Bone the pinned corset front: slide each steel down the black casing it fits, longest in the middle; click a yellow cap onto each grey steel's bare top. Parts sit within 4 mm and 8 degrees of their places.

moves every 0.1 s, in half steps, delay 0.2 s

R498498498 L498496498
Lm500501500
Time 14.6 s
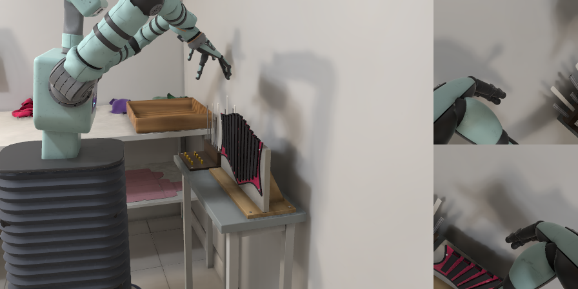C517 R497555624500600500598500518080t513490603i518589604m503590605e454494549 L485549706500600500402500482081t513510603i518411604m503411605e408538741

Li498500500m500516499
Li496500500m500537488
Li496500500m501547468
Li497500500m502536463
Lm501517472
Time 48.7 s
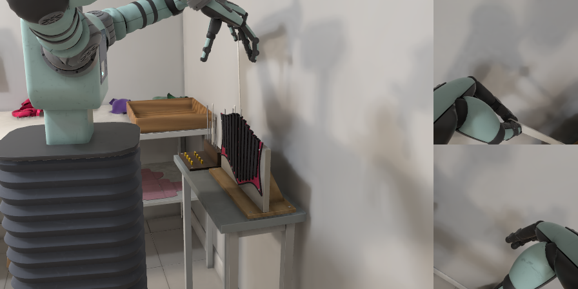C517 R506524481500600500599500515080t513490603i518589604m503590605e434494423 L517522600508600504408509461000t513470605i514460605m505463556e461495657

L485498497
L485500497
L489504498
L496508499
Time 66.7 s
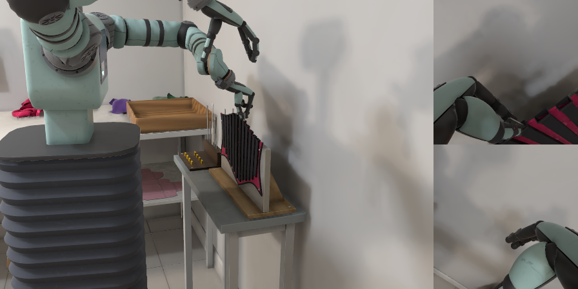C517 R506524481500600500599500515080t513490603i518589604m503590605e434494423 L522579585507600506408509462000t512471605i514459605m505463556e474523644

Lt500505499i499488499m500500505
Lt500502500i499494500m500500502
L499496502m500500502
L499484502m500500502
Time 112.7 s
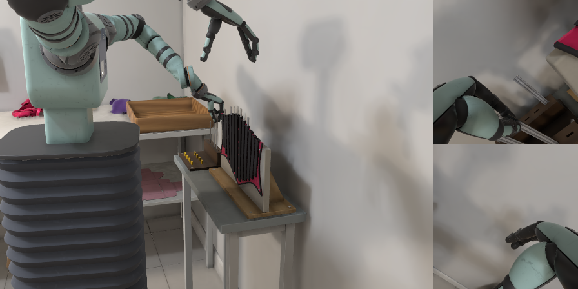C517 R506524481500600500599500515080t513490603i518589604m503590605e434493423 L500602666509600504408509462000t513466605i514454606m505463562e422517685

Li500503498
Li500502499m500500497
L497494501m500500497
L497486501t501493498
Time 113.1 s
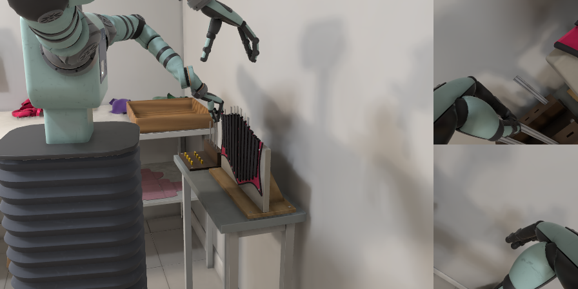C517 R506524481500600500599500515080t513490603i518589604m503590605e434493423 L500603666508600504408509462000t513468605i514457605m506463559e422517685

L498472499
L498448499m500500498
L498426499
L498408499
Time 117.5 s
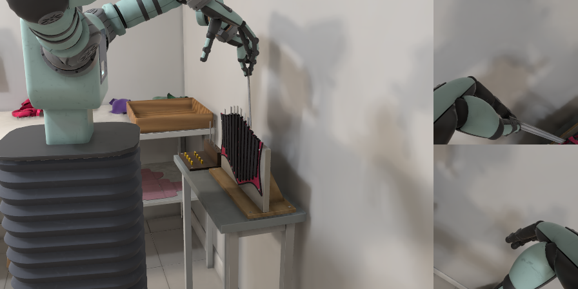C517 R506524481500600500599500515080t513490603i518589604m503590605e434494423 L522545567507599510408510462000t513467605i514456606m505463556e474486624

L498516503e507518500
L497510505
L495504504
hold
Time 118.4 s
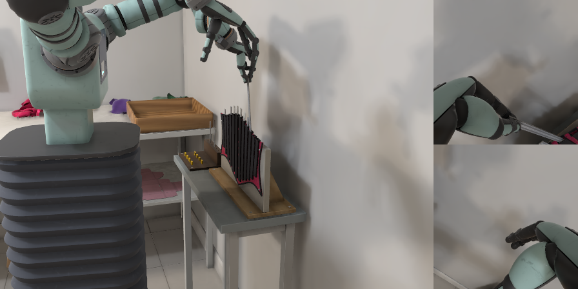C517 R506524481500600500599500515080t513490603i518589604m503590605e434494423 L522549568507599510408510462000t513466605i514456606m505463556e475490624

L517540507
L510558507
L500572507
L496584509
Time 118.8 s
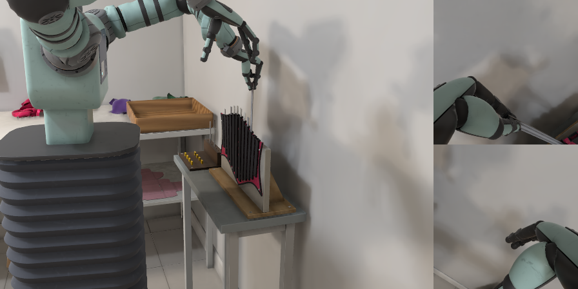C517 R506524481500600500599500515080t513490603i518589604m503590605e434494423 L526557569506599510408510462000t513466605i514456606m505463556e478497624

L494586508
L495574507
L497558505
L498540506
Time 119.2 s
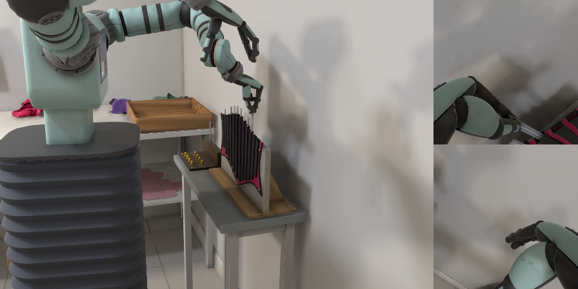C517 R506524481500600500599500515080t513490603i518589604m503590605e434494423 L526574570506599510408510462000t513466605i514456606m505463556e480506623

L499524504
L499510504
hold
hold
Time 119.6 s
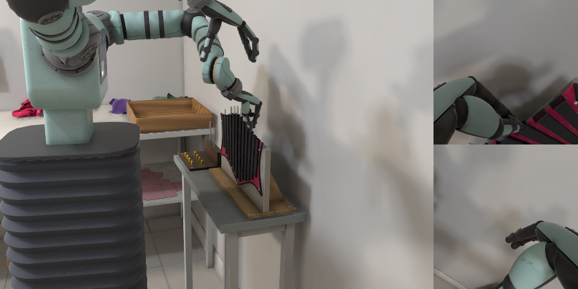C517 R506524481500600500599500515080t513490603i518589604m503590605e434494423 L526584570506599510408510462000t513467605i514456606m505463556e480513623

Lt501494498i500501499
Lt500498499
Lt500501500i500499500
L499498502t500501500i500498501
Lt500501500i499496501
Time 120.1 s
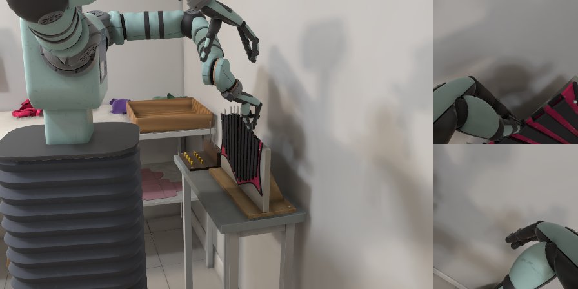C517 R506524481500600500599500515080t513490603i518589604m503590605e434493423 L526584571506599510408510462000t513469605i514457605m505463556e480513623

Lt500501500i499495501
Lt500504499i499493500m500500501
Lt500509499i499491500m500500504
Lt500506499i499492499m500500502
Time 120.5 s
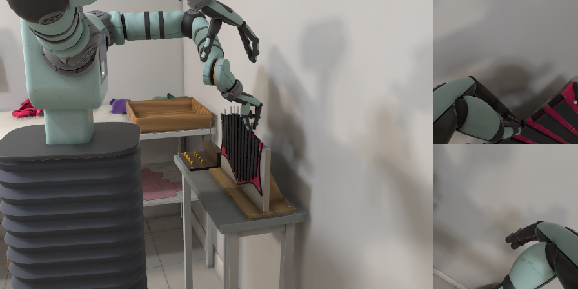C517 R506524481500600500599500515080t513490603i518589604m503590605e434494423 L526584571506599510408510462000t513471605i513453606m505463556e480513623

Lm500500502
Li500498500m500500502
Lt500499500
L499494502m500500502
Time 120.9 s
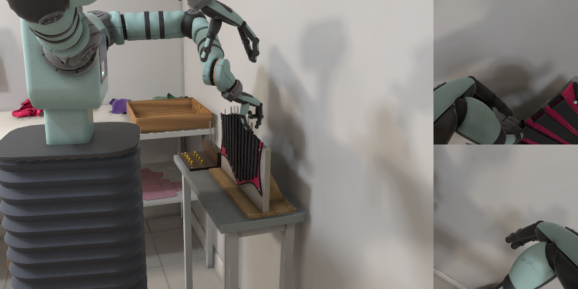C517 R506524481500600500599500515080t513490603i518589604m503590605e434494423 L526584571506599510408510462010t513476604i513445605m505463559e480513623

L497484501m500500502
L497470501
L497454505
L497444515m500500501
L494448537
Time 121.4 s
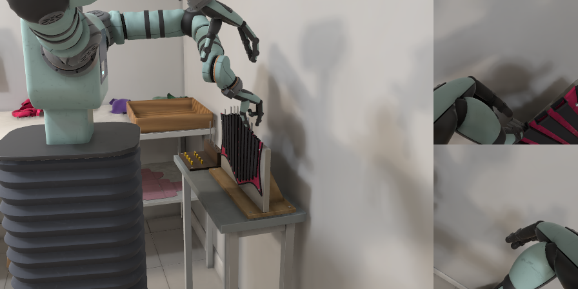C517 R506524481500600500599500515080t513490603i518589604m503590605e434494423 L526581570507599510408510462009t513476604i513445606m505463561e480510623

L490460564
L487474589
L484488603497500501500
L483494610
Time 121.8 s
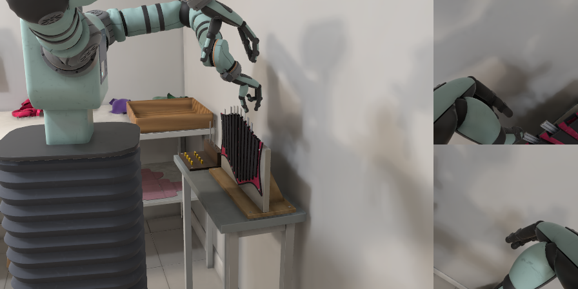C517 R506524481500600500599500515080t513490603i518589604m503590605e434494423 L525570580507599510408510462009t513476604i513445606m506464562e475502636

L483496610
L484498608500498500500
L485498606
L485498606500500500500
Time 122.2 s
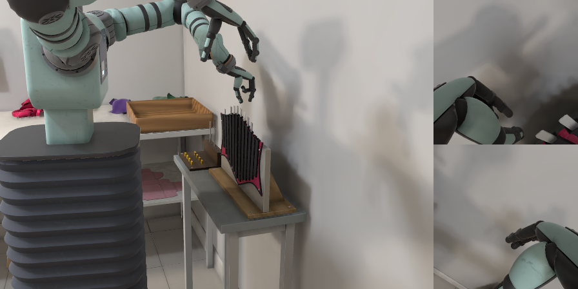C517 R506524481500600500599500515080t513490603i518589604m503590605e434494423 L522569604507599508408510462009t513476604i513445606m506464562e464502657

L483498605498500499500
L482498607
L484498608
L485498606497500501500
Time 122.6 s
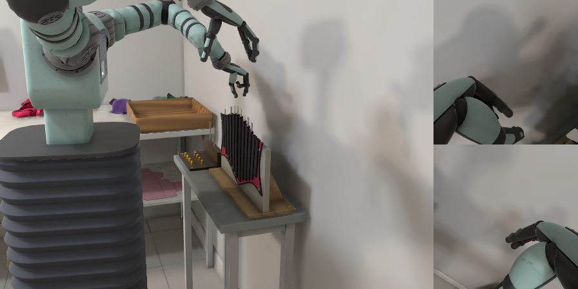C517 R506524481500600500599500515080t513490603i518589604m503590605e434494423 L518570627507599507408510462009t513476604i513445606m506464562e447503672

L485498606
L485500606
L483502605
L483506605498500499500e449492514
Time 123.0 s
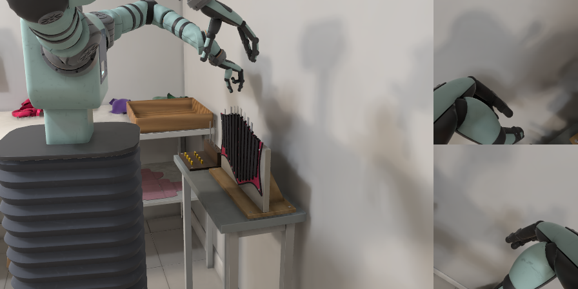C517 R506524481500600500599500515080t513490603i518589604m503590605e434494423 L516570648507600506408509462009t513476604i513445606m506464562e434503679

L483512605
L484518603
L486524602498498499500
L486534597
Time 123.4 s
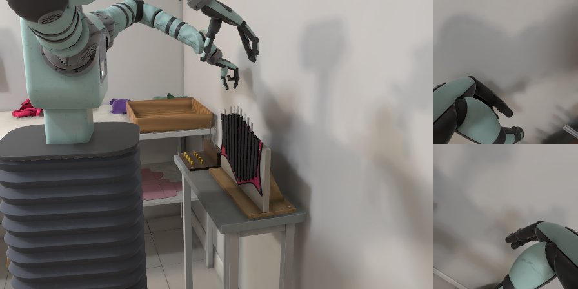C517 R506524481500600500599500515080t513490603i518589604m503590605e434493423 L512573674508600505408509462009t513476604i513445606m506464562e421502683

L486546587
L488560570
L491564548
L495552525
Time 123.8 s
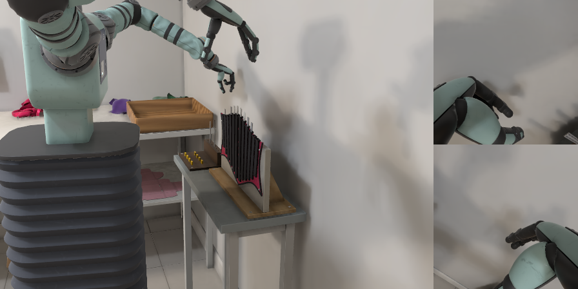C517 R506524482500600500599500515080t513490603i518589604m503590605e434493423 L509582695508600504408509461009t513476604i513445606m506463562e420506684

L497534508
L498514499498500499500
hold
hold
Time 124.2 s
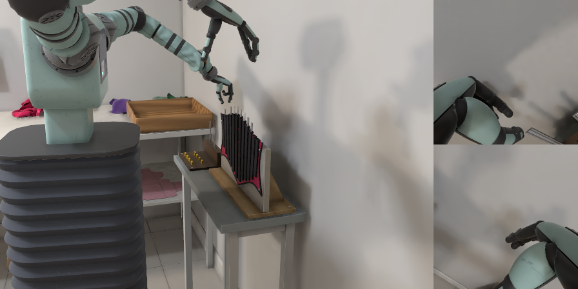C517 R506524482500600500599500515080t513490603i518589604m503590605e434494423 L509593700508600504408509461009t513476604i513445606m506463562e422511684

hold
hold
hold
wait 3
L499506497
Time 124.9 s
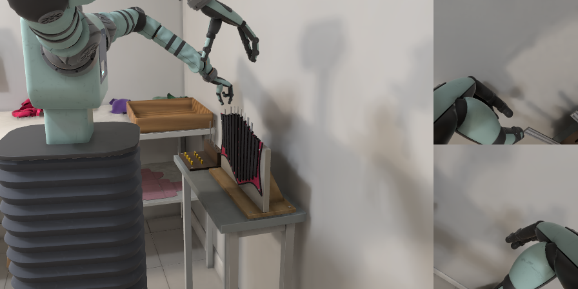C517 R506524482500600500599500515080t513490603i518589604m503590605e434493423 L509593700508600503408509461009t513476604i513445606m506463562e422511684

L499518497
L498528499
L498532499
L497530501
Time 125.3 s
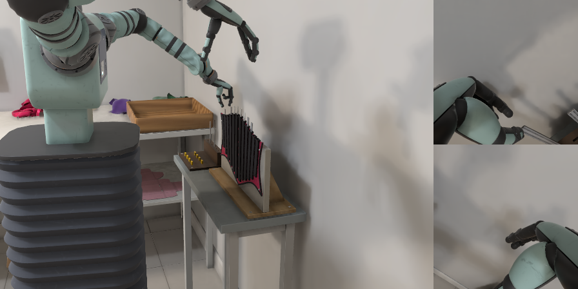C517 R506524481500600500599500515080t513490603i518589604m503590605e434493423 L509597700508600503408509461009t513476604i513445606m506463562e424513684

L498522499
L498510496
hold
hold
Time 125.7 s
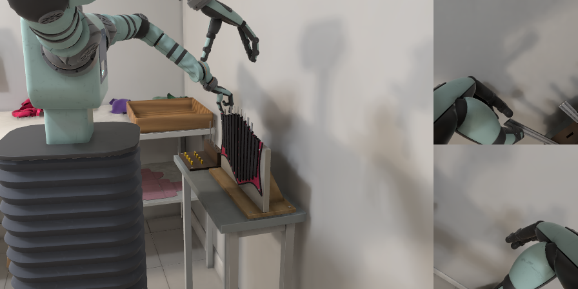C517 R506524482500600500599500515080t513490603i518589604m503590605e434493423 L509602700508600503408509461009t513476604i513445606m506463562e425517684

Lt500497500i500505500
Lt500495500i501507500
Lt500495500i501507500
Lt500495500i501507499
Lt500495500i501507499
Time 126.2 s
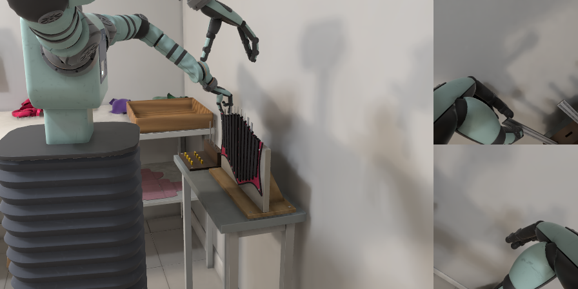C517 R506524481500600500599500515080t513490603i518589604m503590605e434493423 L509602699508600503408509461003t513473605i513450606m506463562e425517684

Lt500495500
Lt500495500
Lt500498499
L497496501t501495498i501506498m500500498
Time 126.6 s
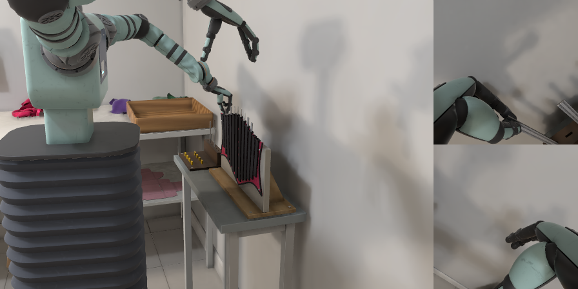C517 R506524481500600500599500515080t513490603i518589604m503590605e434493423 L509602699508600503408509461000t513468605i514456606m506463562e425517684

L497488501m500500497
L498474499t501494498i501507498
L498452499t500494498m500500497e494468498
L498432499m500500497e488458499
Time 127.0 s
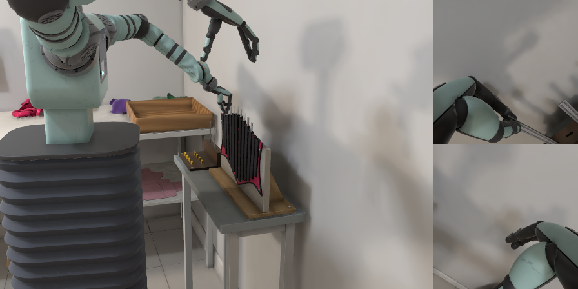C517 R506524482500600500599500515080t513490603i518589604m503590605e434493423 L509601700508600503408509461000t513467604i514457605m506463560e424515684

L497414498e478454500
L499402494e470452498
L498396489
L499398480
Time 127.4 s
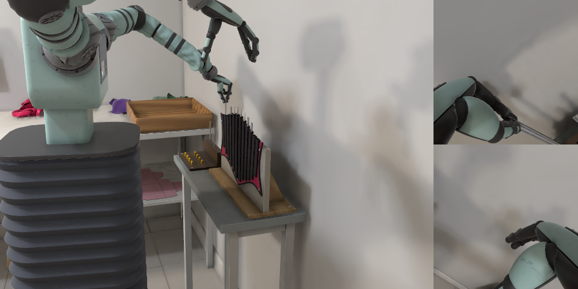C517 R506524482500600500599500515080t513490603i518589604m503590605e434494423 L509585700508600503408509461000t513468604i515457605m506463557e419505684

L498402467t501494498i500505498m500500499
L498406457
L500414444498500499500
L499422431
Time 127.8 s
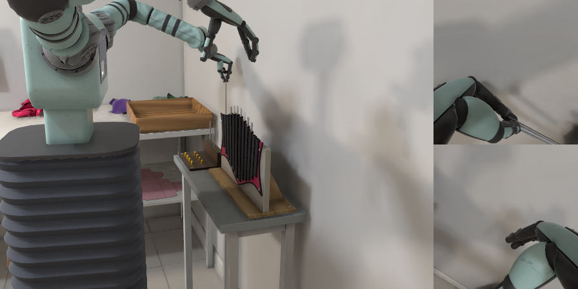C517 R506524482500600500599500515080t513490603i518589604m503590605e434493423 L509564694509600503408509461000t512468605i514458605m506463556e413498683

L499432421497500501500i500502499
L499444414
L499454407497500501500
L499462402
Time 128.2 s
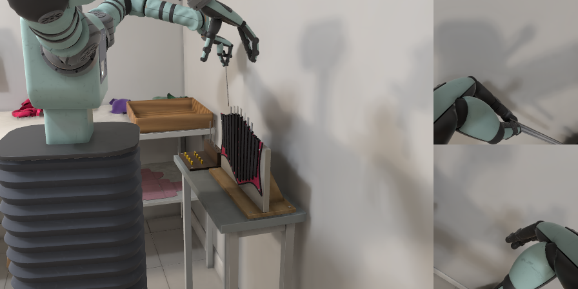C517 R506524481500600500599500515080t513490603i518589604m503590605e434493423 L509549679509600502408509461000t512469605i514459605m506463556e411495683

L498472401496502499500
L496480400e534484489
L497486398e544480486
L498490401497500501500
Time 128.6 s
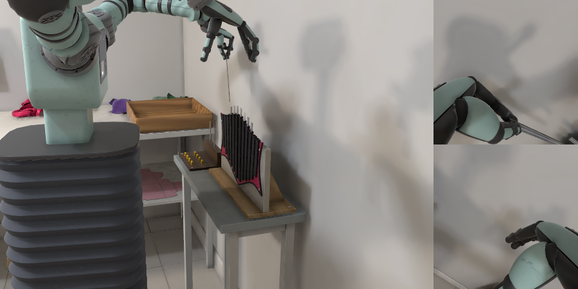C517 R506524481500600500599500515080t513490603i518589604m503590605e434493423 L509542658509600500408509461000t512469605i514459605m506463556e417493681

L497492403496500499500
L497496406
L497500423498500499500t502492498
L497504444
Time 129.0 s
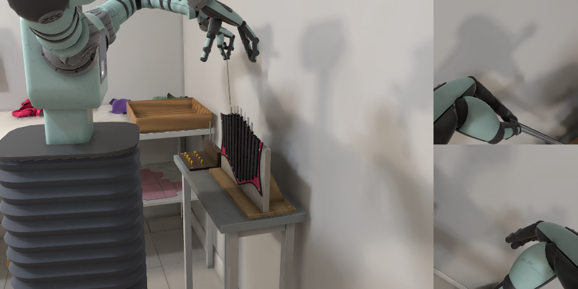C517 R506524481500600500599500515080t513490603i518589604m503590605e434493423 L509541636510600498408508461000t512469605i514459605m506463556e430489677

L497506469
L497510486497500501500
hold
hold
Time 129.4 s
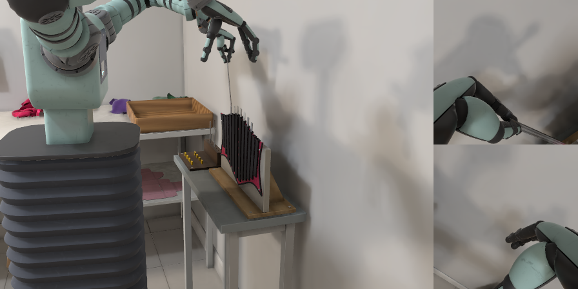C517 R506524481500600500599500515080t513490603i518589604m503590605e434494423 L509542625510599498408509461000t513469605i514459605m506463556e436489674

hold
hold
L492498497
L487498494
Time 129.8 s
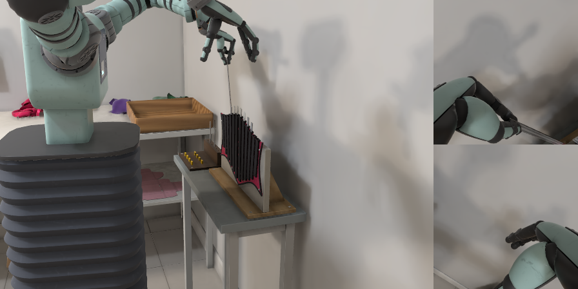C517 R506524481500600500599500515080t513490603i518589604m503590605e434494423 L509543625510599497408508461000t513469605i514459605m506463556e436489674

L485498494
L486500495
L492504497
L496510499
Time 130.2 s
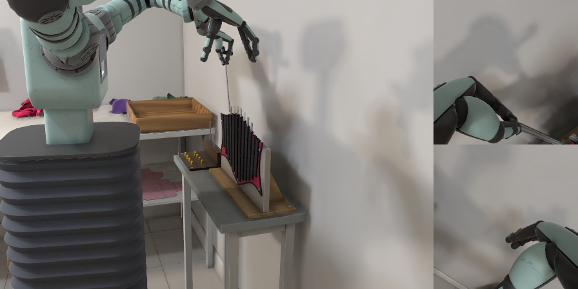C517 R506524481500600500599500515080t513490603i518589604m503590605e434494423 L507543624510599497408508461000t513469605i514459605m506463556e435489674

L498516499
L498518499
L498516499
L497512501
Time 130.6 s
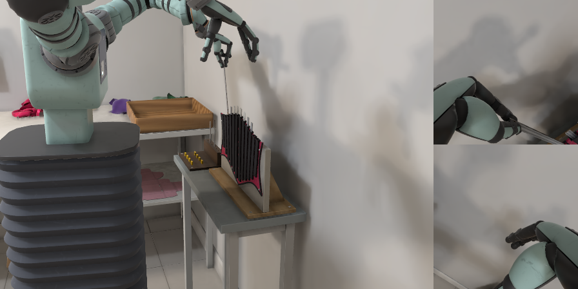C517 R506524481500600500599500515080t513490603i518589604m503590605e434494423 L507546623510599497408508461000t513469605i514459605m506463556e436490674

L497504501
hold
hold
hold
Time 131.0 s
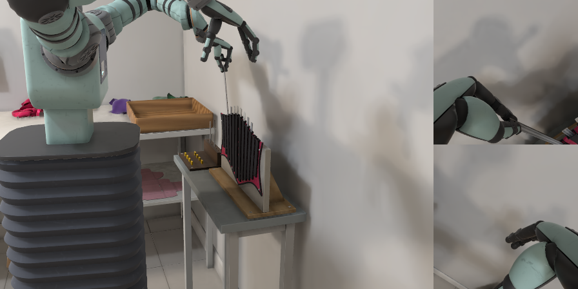C517 R506524481500600500599500515080t513490603i518589604m503590605e434494423 L507549623510599497408508461000t513469605i514458605m506463556e437491674

hold
L496498502
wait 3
L503506502
L509518504
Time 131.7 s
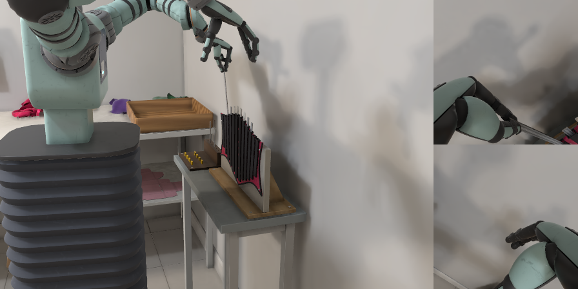C517 R506524481500600500599500515080t513490603i518589604m503590605e434494423 L506549623510599497408508461000t513468605i514458605m506463556e437491674

L511532505
L509546504
L506564502e521524498
L501578498
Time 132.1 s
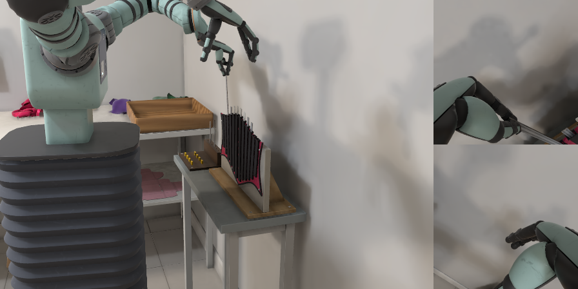C517 R506524481500600500599500515080t513490603i518589604m503590605e434494423 L508553624510599497408508461000t513468605i514458605m506463556e439493674

L499584494
L499582494
L498570496
L499552497
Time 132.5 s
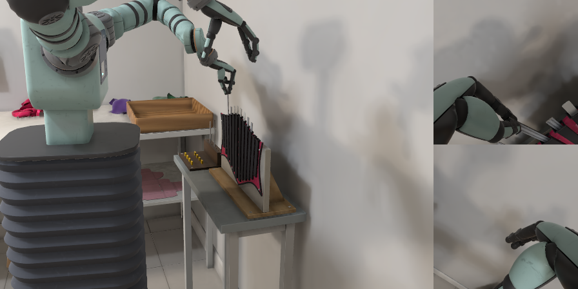C517 R506524481500600500599500515080t513490603i518589604m503590605e434494423 L510572623510600497408508461000t513468605i514458605m506463556e446504673

L501534498
L502520501
L502508501
hold
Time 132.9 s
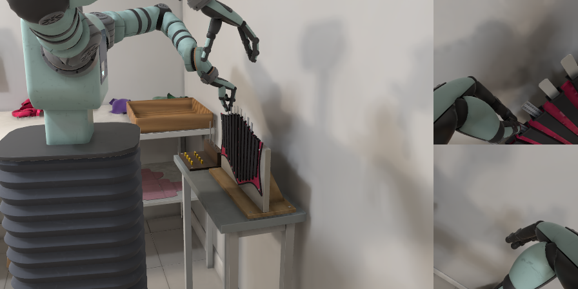C517 R506524481500600500599500515080t513490603i518589604m503590605e434494423 L510583623510599497408508461000t513468605i514458605m506463556e449509672

L499500502
hold
Lt501494498i500502499
Lt500498500i500501500
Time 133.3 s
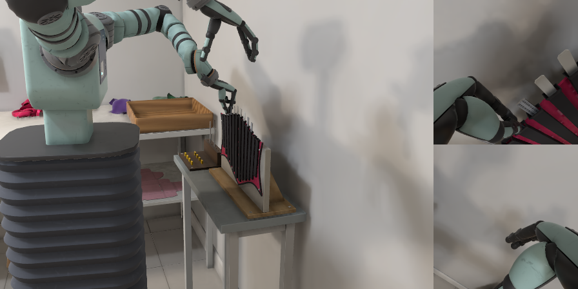C517 R506524481500600500599500515080t513490603i518589604m503590605e434494423 L510584623510599497408508461000t513469605i514458605m506463556e449510672

Lt500501500i500499500
Lt500501500i500498501
Lt500501500i499497501
Lt500502500i499496501
Lt501505499i499492500m500500501
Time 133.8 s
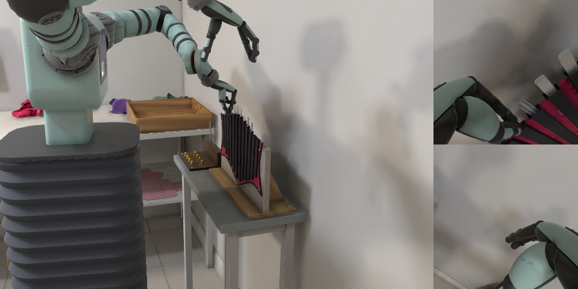C517 R506524481500600500599500515080t513490603i518589604m503590605e434494423 L511584623510599497408508461000t512471605i514458605m506463556e449510672

Lt500509499i498487501m500500503
Lt500506499i499490499m500500505
Lt500501500
hold
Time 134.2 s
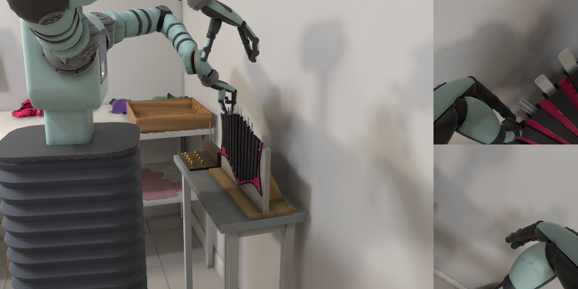C517 R506524481500600500599500515080t513490603i518589604m503590605e434494423 L510584623510599497408508461005t513475605i513452606m506463557e449510672

Li500499500m500500502
L497494501
L497484501
L498470503
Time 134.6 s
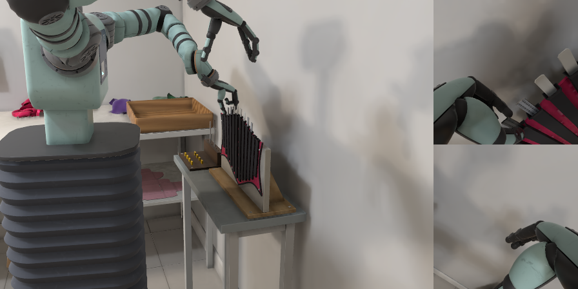C517 R506524481500600500599500515080t513490603i518589604m503590605e434494423 L510584623510599497408508461009t513476605i513445605m506464562e449510672

L499456509
L500448517e476464510
L506456541498500499500e465472515
L512470564497500498500e452484523
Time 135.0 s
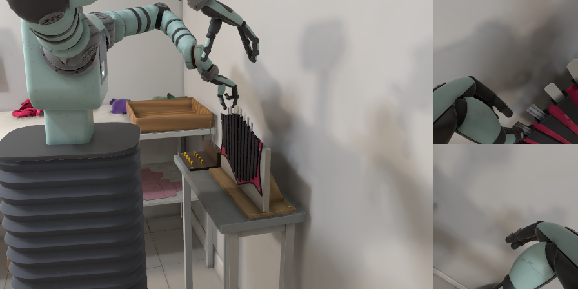C517 R506524481500600500599500515080t513490603i518589604m503590605e434494423 L510577624510599497408508461009t513476605i513445605m506464562e445504674

L517486585494500498500e445492527
L521500597494500498500e450500524
L523512601495500497500e461506517
L521528597495500497500
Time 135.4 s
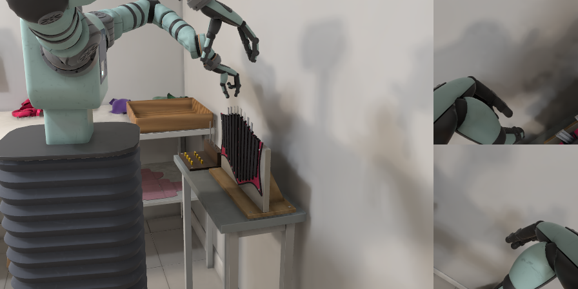C517 R506524481500600500599500515080t513490603i518589604m503590605e434494423 L513573636511599494408508461009t513476605i513445605m506464562e437502678

L518550583
L514568568497500498500
L508578545
L503580527
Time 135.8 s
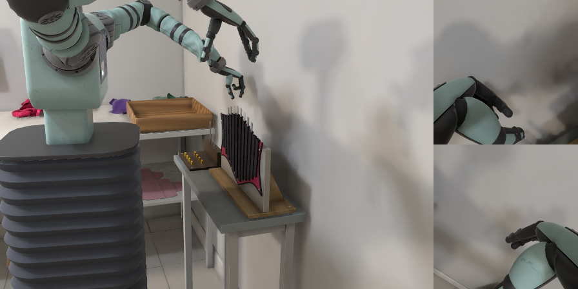C517 R506524481500600500599500515080t513490603i518589604m503590605e434494423 L519581659512599491408507460009t513476605i513445605m506464562e432507681

L500562510
L497538501
L497516498
hold
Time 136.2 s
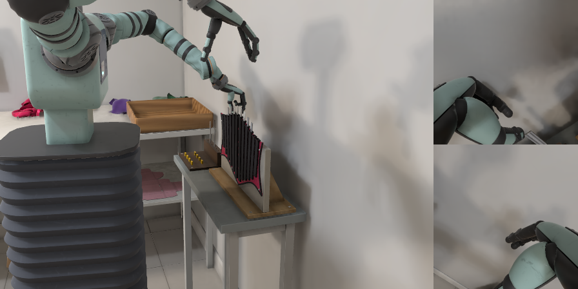C517 R506524482500600500599500515080t513490603i518589604m503590605e434494423 L520597664512599490408507460009t513476605i513445605m506464562e434515681

hold
hold
hold
hold
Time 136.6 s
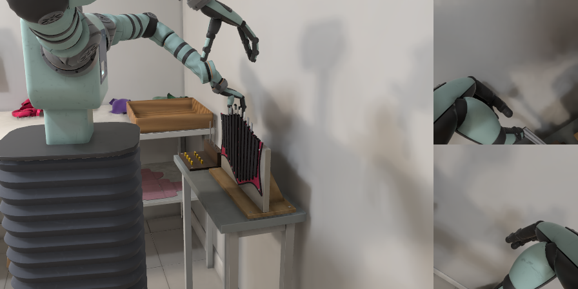C517 R506524481500600500599500515080t513490603i518589604m503590605e434494423 L520598664513599490409508460009t513476605i513445605m506464562e435516681

L497506501
L497518501
L498528499
L500532500
L498528499
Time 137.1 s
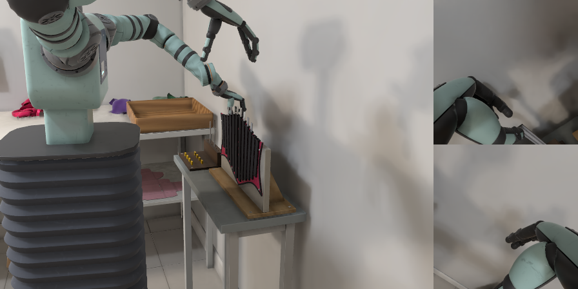C517 R506524481500600500599500515080t513490603i518589604m503590605e434494423 L520602664513599490409508460009t513476605i513445605m506464562e435519680

L497522501
hold
L498500499
hold
